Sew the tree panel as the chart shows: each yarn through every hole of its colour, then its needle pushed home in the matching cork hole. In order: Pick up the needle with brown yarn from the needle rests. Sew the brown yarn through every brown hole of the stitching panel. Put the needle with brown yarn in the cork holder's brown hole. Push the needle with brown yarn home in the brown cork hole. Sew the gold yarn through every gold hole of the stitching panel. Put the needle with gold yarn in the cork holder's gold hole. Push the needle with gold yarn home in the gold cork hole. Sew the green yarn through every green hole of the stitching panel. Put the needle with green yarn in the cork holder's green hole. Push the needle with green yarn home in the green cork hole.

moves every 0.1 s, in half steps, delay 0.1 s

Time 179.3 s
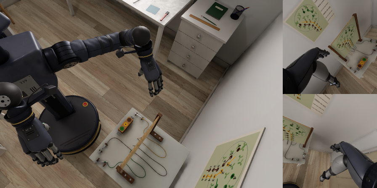C563 R435655278500600500551500414096t515488623i521606624m504606625r487607622l472604602e356621256 L519668347500600500449500586096t515512623i521394624m504394625r487393622l472396602e493676422

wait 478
Li498500500m500512501r500507501l500501500
Li496500500m500543488r500533498l502518507
Li495500500m501559464r502561474l505549500
Lm502544454r502555453l507563474
Li498500500m502520465r504531452l505544455
Lr502506471l503515461
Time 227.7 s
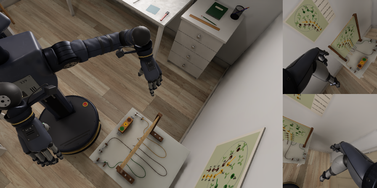C563 R435655278500600500551500414096t515488623i521606624m504606625r487607622l472604602e356621256 L519668347500600500449500586074t515512623i516395624m505452593r488453598l475445602e493676422

Lm500502493r500501488l501501482
Lr500500494l501500493
Lm500500497l501500496
hold
hold
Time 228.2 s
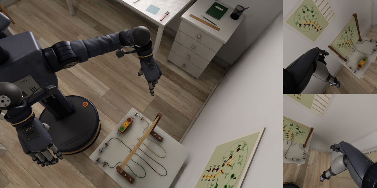C563 R435655278500600500551500414096t515488623i521606624m504606625r487607622l472604602e356621256 L519668347500600500449500586072t515512623i516395624m506457575r490460566l479461561e493676422

hold
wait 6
Ri499500500m500493500r500499500
Ri497500500m500467494r500480501l501492504
Ri495500500m501444473r501448487l503463506
Ri495500500m502449457r502437457l507439486
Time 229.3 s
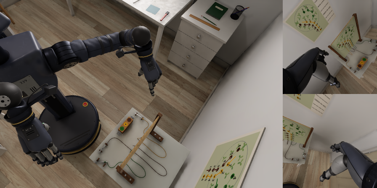C563 R435655278500600500551500414096t515488623i520606624m504595625r487602622l472603603e356621256 L519668347500600500449500586072t515512623i516395624m506456575r490460566l479461560e493676422

Rm501472460r502457447l506446460
Rm501492479r502485460l505473455
Rm501497493r501499486l501496473
Rm500499494r500500498l500500491
Rm500500495r500500498
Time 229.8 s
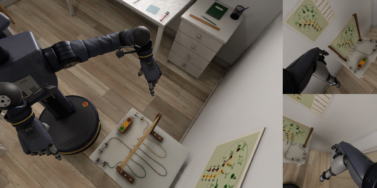C563 R435655278500600500551500414072t515488623i515605624m506544579r490540569l479539565e356621256 L519668347500600500449500586072t515512623i516395624m506456575r490460566l479461560e493676422

Rr500501497l500500498
Rr500500498
Rr500500499l500500498
Rl500500498
hold
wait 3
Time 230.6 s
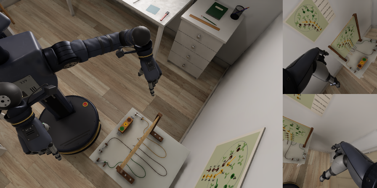C563 R435655278500600500551500414072t515488623i515605624m506544574r490540567l478539560e356621256 L519668347500600500449500586072t515512623i516395624m506456575r490460566l479461560e493676422

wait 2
B500500501
B500500505
B500500512
B500500520
L500500502 B500500528
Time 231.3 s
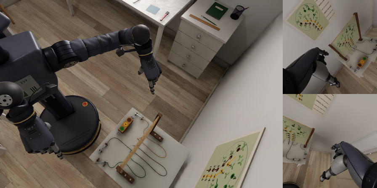C563 R437655280500600500553500415072t515488623i515605624m506544574r490540567l478539560e357621256 L519668350500600500447500585072t515512623i516395624m506456575r490460566l479461560e492676424

B500500534
L500500502 B500500541
R500500502 L500500502 B500500547
B500500553
B500500558
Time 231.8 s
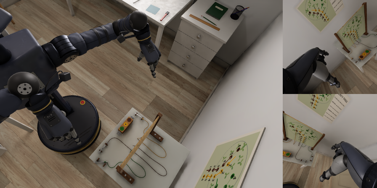C563 R449655291500600500565500424072t515488623i515605624m506544574r490540567l478539560e372621255 L519668373500600500435500576072t515512623i516395624m506456575r490460566l479461560e483676441

B500500563
L498500502 B500500568
B500500572
R500498502 B500500576
L500498502 B500500579
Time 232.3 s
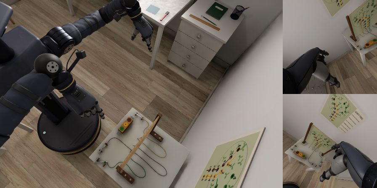C563 R465655314500600500582500442072t515488623i515605624m506544574r490540567l478539560e398621260 L513668411500600500418500558072t515512623i516395624m506456575r490460566l479461560e461676466

B500500582
B500500583
B500500585
B500500585
B500500586
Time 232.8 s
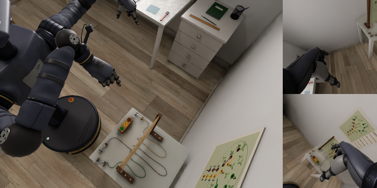C563 R476655347500600500595500470072t515488623i515605624m506544574r490540567l478539560e429621275 L491668454500600500405500530072t515512623i516395624m506456575r490460566l479461560e426676490

B500500585
B500500584
B500500581
B500500579
B500500576
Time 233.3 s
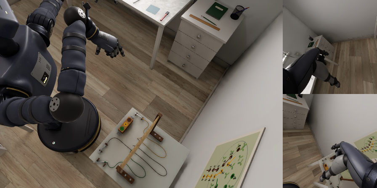C563 R476655381500600500600500501072t515488623i515605624m506544574r490540567l478539560e454621298 L458668488500600500400500499072t515512623i516395624m506456575r490460566l479461560e385676502

B500500572
L500500498 B500500568
R500500498 B500500563
B500500558
B500500552
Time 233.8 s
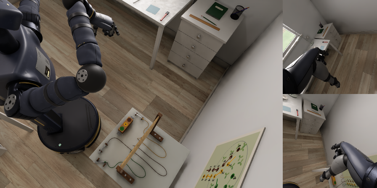C563 R468655408500600500596500526072t515488623i515605624m506544574r490540567l478539560e468621323 L424668507500600500404500474072t515512623i516395624m506456575r490460566l479461560e348676502

B500500546
B500500540
R502500498 L502498498 B500500533
B500500526
B500500519
